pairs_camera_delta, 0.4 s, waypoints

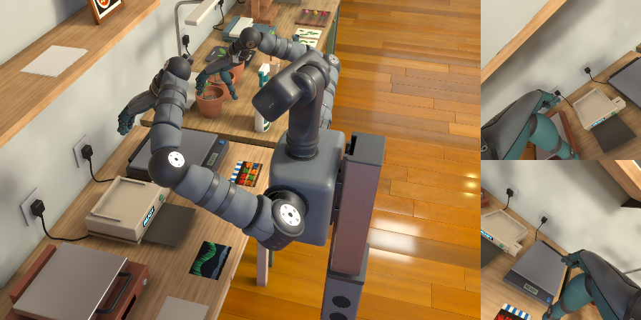R -74 -209 1608, 1 79 62, -96 -17 23, 96, tips 15 -12 123, 21 106 124, 4 106 125, -13 107 122, -28 104 102. L -236 -78 1313, 1 78 62, 96 17 -23, 96, tips 15 12 123, 21 -106 124, 4 -106 125, -13 -107 122, -28 -104 102. Camera 1158, -1 -78 -62

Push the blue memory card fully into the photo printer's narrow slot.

R: position x=-1 y=-52 z=-41 rotation rx=+0.1 ry=+0.0 rz=+0.0 | L: position x=-1 y=-52 z=-41
